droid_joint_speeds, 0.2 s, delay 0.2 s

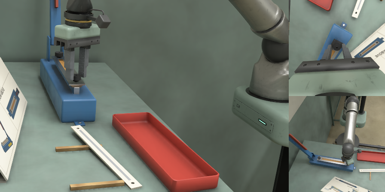R joints -13 47 -11 62 8 72 59, 690 85 110, 0 0 -100, 83 55 0, 34. Torso joints 445. Camera 916 1164 422, -34 -89 -31, -94 33 9

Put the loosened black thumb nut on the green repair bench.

[-0.01, 0.02, -0.01, -0.04, 0.01, 0.04, 0.07, 0.69, 0.000]
